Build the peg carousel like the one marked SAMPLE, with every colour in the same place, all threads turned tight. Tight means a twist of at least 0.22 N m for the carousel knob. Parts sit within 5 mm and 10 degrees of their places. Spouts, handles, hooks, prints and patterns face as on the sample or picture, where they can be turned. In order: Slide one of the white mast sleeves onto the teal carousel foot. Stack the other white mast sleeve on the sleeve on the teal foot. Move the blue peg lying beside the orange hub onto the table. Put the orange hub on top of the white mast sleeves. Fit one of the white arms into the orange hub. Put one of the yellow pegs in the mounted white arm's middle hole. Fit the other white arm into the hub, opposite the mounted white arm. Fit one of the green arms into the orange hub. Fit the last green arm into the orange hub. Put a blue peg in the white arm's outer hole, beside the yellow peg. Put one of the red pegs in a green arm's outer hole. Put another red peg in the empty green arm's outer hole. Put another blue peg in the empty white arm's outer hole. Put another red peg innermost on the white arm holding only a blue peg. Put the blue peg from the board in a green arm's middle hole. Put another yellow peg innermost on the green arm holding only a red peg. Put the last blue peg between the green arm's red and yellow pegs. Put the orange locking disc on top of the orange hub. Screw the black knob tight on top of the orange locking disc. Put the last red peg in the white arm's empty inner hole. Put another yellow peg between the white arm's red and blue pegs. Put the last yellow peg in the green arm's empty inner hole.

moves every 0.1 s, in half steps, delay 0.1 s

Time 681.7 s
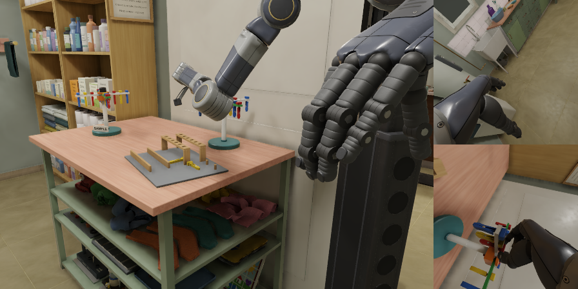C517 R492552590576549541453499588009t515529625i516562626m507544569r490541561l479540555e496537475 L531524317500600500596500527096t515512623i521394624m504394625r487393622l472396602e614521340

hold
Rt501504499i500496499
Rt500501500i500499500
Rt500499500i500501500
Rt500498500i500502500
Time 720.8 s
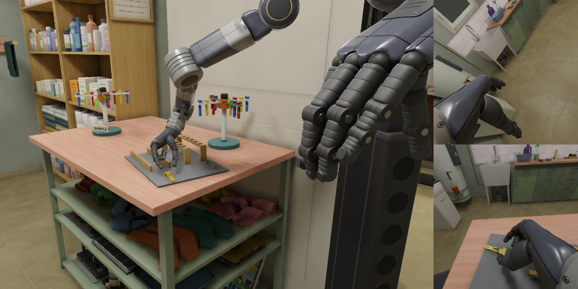C517 R456594501527579445410500457018t515524625i515570626m507544574r490540566l479539560e475514483 L531524317500600500596500527096t515512623i521394624m504394625r487393622l472396602e614521340

hold
R502506500
R502518500498502500500
R502526502
R500528502500502500500
R500522502
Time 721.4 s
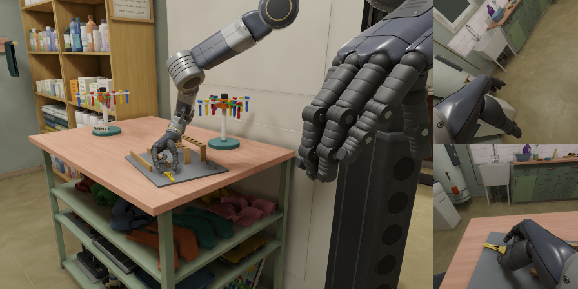C517 R456598501527578444410500457018t515524625i515570626m507544574r490540566l479539560e476516484 L531524317500600500596500527096t515512623i521394624m504394625r487393622l472396602e614521340

R502510500500502502500
hold
hold
hold
Rt500505500i500494500
Ri500493500
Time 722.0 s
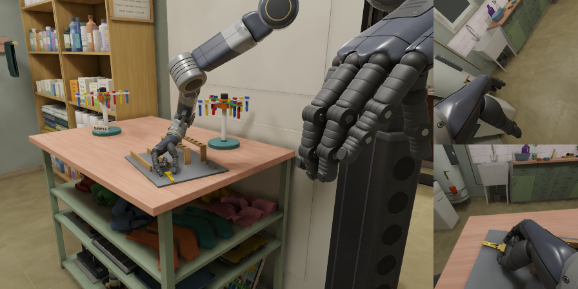C517 R456600501525579444409500458018t515524625i515570626m507544574r490540566l479539560e477517485 L531524317500600500596500527096t515512623i521394624m504394625r487393622l472396602e614521340

Rt499505500i500493500
Rt499505500i500495500
Rt499502500
Rt500504499i501494498m500500499l500501499
Ri501493498m500500497r500500498l500500498
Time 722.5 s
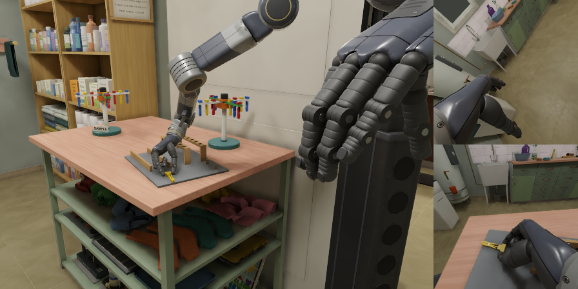C517 R456600501525579444409500458010t515529625i515563626m507544574r490540566l479539560e477517485 L531524317500600500596500527096t515512623i521394624m504394625r487393622l472396602e614521340

Rt500507498i501492498r500500497l500500497
Rm500500497r500500497
Rm500500497r500501498l500501498
hold
R502496500
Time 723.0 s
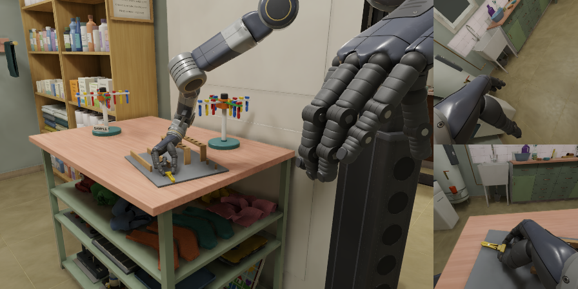C517 R456600501525579444409500458009t515529625i515561626m507544570r490540562l479540556e477517485 L531524317500600500596500527096t515512623i521394624m504394625r487393622l472396602e614521340

R502484502m500500499r500501499l500500499
R502470506502500500500e488480492
R511452524508500504500e484472489
R521438543516498509500e484472487
R528430557522498511500e484472489
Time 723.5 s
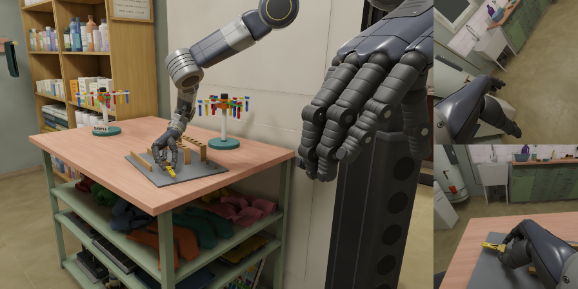C517 R458592505524582447409500458009t515529625i515561626m507544569r490541561l478540555e474512482 L531524317500600500596500527096t515512623i521394624m504394625r487393622l472396602e614521340

R530424563524498511500e484472497
R530422565524498511500e486474502
R530424565524498511500e488474510
R530424565524498511500e483454523
R530424565524500513500e477432535
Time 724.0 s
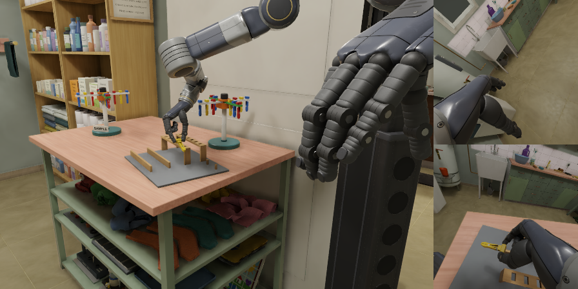C517 R465572523514594469410500457009t515529625i515561626m507544569r490541561l478540555e469503484 L531524317500600500596500527096t515512623i521394624m504394625r487393622l472396602e614521340

R532426565524500513500e477416543
R532426565524498511500e484408547
R532426567524498511500e492408548
R534430569526498511500t502507499e500410548
R536436571526498513500e505436546
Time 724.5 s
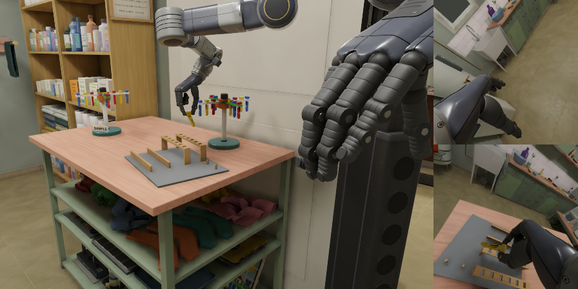C517 R472554540504599490410499456009t515529625i515561626m507544569r490541561l478540555e466483494 L531524317500600500596500527096t515512623i521394624m504394625r487393622l472396602e614521340

R536440575528498513500e511464544
R537446579531500515500e513482544
R537452581531500517500e520484551
R539460581531498515500e522490553
R539462583533498515500e526494555
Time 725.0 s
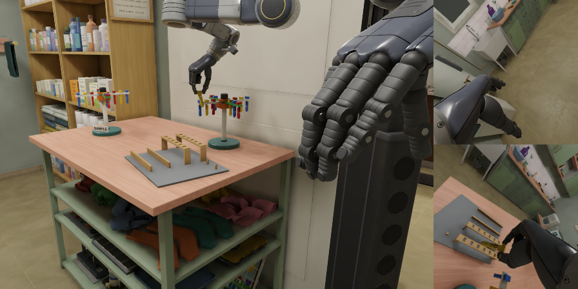C517 R483537564489597521411499455009t516529625i515561626m507544569r490541561l478540555e471472511 L531524317500600500596500527096t515512623i521394624m504394625r487393622l472396602e614521340

R539470583533498517500e530490557
R541478581531498517500
R541478581531500517500
R539478583533500517500t499507498
R539482583533498517500e544500555
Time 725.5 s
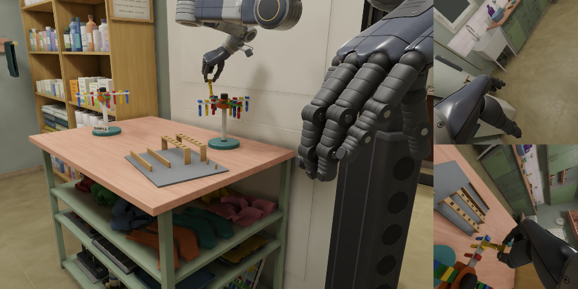C517 R493529588474584548411499454009t516529625i515561626m507544569r490541561l478540555e481472526 L531523317500600500596500527096t515512623i521394624m504394625r487393622l472396602e614521340

R539488579533498517500e546514553
R532512569527500515500e539562541 Le498500500
R526540551520500511500e533590527
R513546526e520576509
R504536508504500502500e508548498
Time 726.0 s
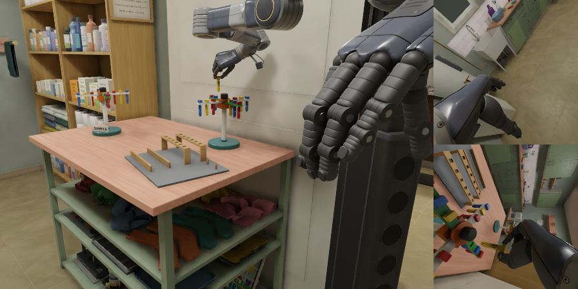C517 R501532607464566566412499453009t515529625i515561626m507544569r490541561l478540555e491486536 L531523317500600500596500527096t515512623i521394624m504394625r487393622l472396602e613521340

R502518498e502522496
R502506496
hold
hold
Rt502507498
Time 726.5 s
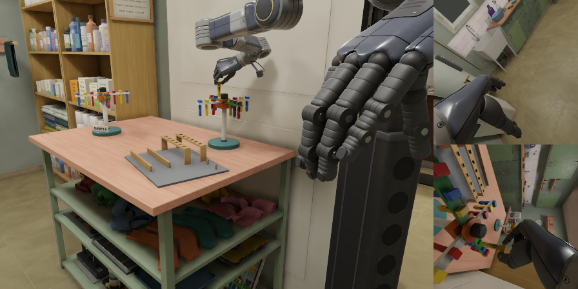C517 R501535607464565566412500453009t515529625i515561626m507544569r490541561l478540555e491489535 L531524317500600500596500527096t515512623i521394624m504394625r487393622l472396602e613521340

hold
R502500498500502500500
R502504498500504502500
R500508496500504502500
R500512498500504502500t500507499
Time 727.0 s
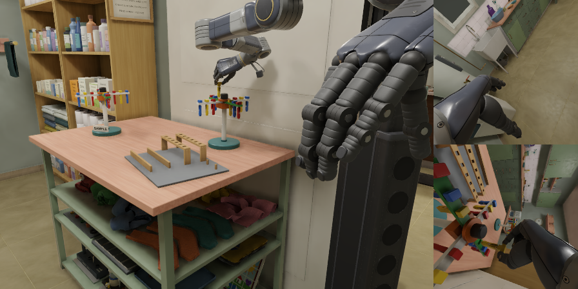C517 R501536607465565567411499454009t516529624i515561626m507544569r490541561l478540555e491489535 L531523317500600500596500527096t515512623i521394624m504394625r487393622l472396602e613521340

R502516500
R502524500
R502536498e508538496
R502554498e512554492
R502554500e512548492
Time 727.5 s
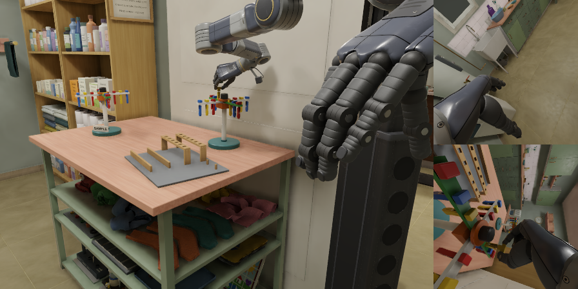C517 R501544607465565567411498455009t516529625i515561626m507544569r490541561l478540555e492497533 L531523317500600500596500527096t515512623i521394624m504394625r487393622l472396602e613521340

R500540500500500500500e510534494
R502522498e506522496
R502510498
hold
hold
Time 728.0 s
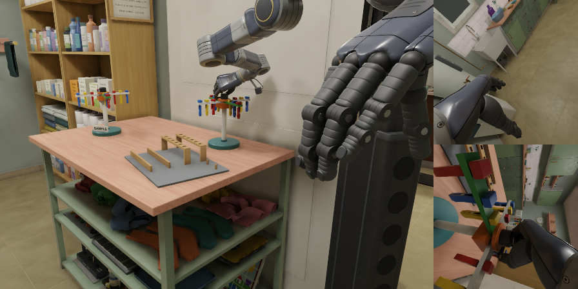C517 R501552607465565567411498455009t516529625i515561626m507544569r490541561l478540555e493502532 L531523317500600500596500527096t515512623i521394624m504394625r487393622l472396602e613521340

Rt500505499i501495499
Rt500502500i500498500
Rt500499500i500501500
Rt500498500i499502500
Rt501497500i500503500
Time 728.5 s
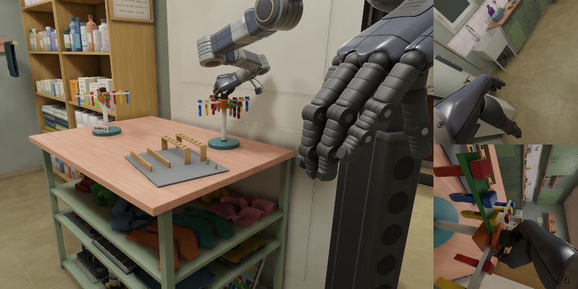C517 R501552607465565567411498455011t516528625i515562626m507544569r490541561l478540555e493502532 L531523317500600500596500527096t515512623i521394624m504394625r487393622l472396602e613521340

Rt501496500i500504500
Rt500496499i500507499m500500502r500500502l500500502
Rt499499499i500505499m500499503r500499503
Rm500499504r500499503
Rl500500502
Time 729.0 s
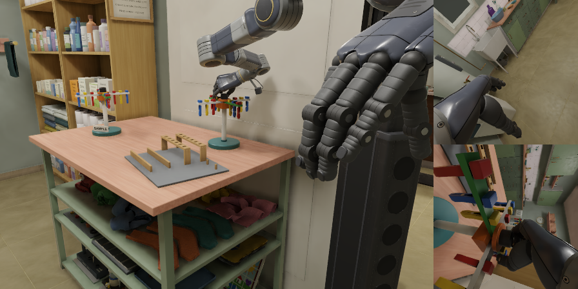C517 R501552607465565567411498455018t516524624i515569626m507544571r490541563l478540557e493502532 L531523317500600500596500527096t515512623i521394624m504394625r487393622l472396602e613521340

R502496500m499500502r500500502
R502484500i500499500e500504498
R502468498m500500501l501500501e500510494
R500448494l501499501e496512488
R498434486500504500500e486500486
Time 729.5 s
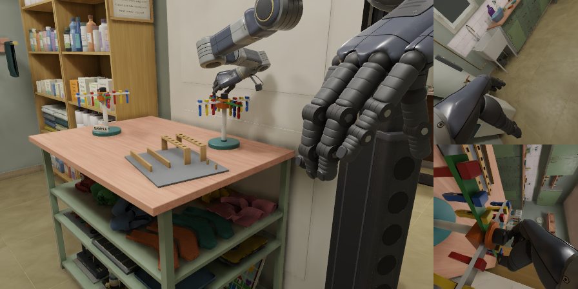C517 R501545607465565567410498455017t515524624i515569626m506543574r490541566l479539559e493504531 L531523317500600500596500527096t515512623i521394624m504394625r487393622l472396602e613521340

R491434464500510500500
R482444439500516500500
R475460417500522500500
R473474403500528502500e429492396
R475482399500530502500e434486382
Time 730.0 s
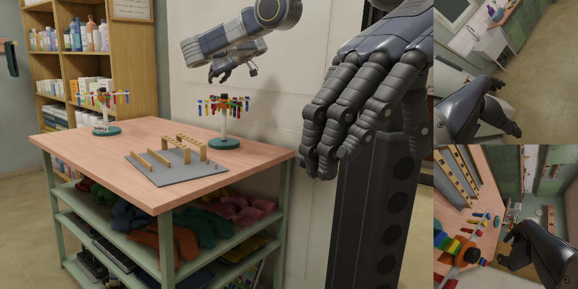C517 R496532589477565572404498472017t515524624i515569626m507543574r490540566l479539559e477502513 L531523317500600500596500527096t515512623i521394624m504394625r487393622l472396602e613521340

R475482401500528500500e444484370
R477482407500526498500e458480363
R479486415498524500500e472474365
R486488436498518500500
R493492460500512500500
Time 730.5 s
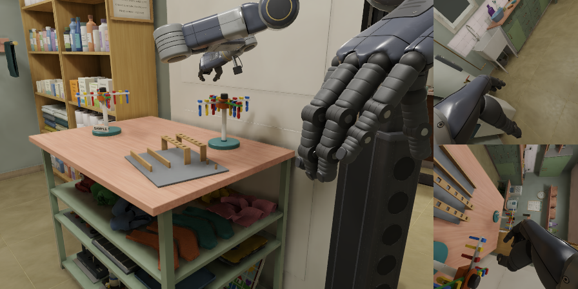C517 R490528565495565576400498495017t515524624i515569626m507543574r490540566l479539559e467496478 L531524317500600500596500527096t515512623i521394624m504394625r487393622l472396602e613521340

R497498484
R500500498
hold
hold
hold
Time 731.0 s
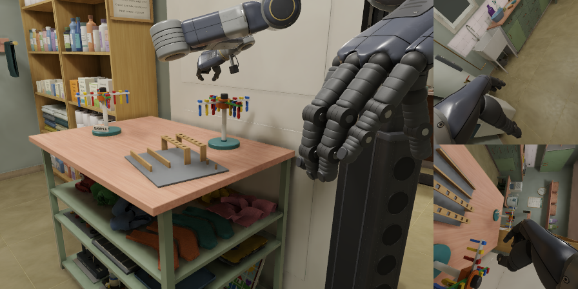C517 R489528563497565576400498497017t515524624i515569626m507543574r490540566l479539559e467496474 L531523317500600500596500527096t515512623i521394624m504394625r487393622l472396602e613521340

hold
hold
hold
hold
hold
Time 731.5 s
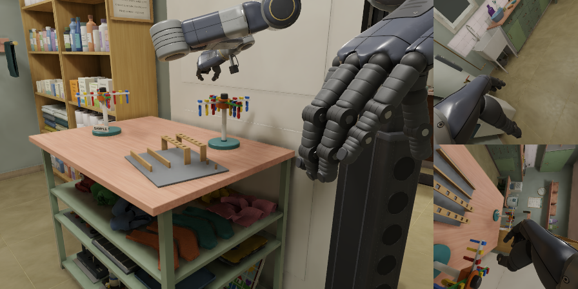C517 R489528563497565576400498497017t515524624i515569626m507543574r490540566l479539559e467496474 L531524317500600500596500527096t515512623i521394624m504394625r487393622l472396602e613521340

hold
hold
hold
hold
hold
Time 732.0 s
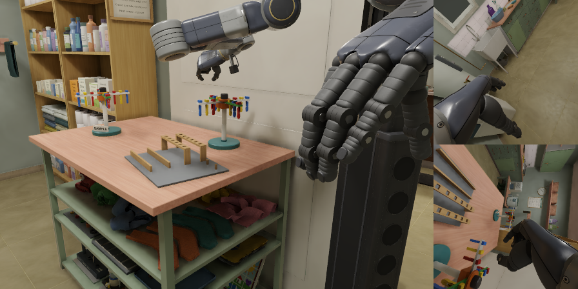C517 R489528563497565576400498497017t515524624i515569626m507543574r490540566l479539559e467496474 L531524317500600500596500527096t515512623i521394624m504394625r487393622l472396602e613521340

done
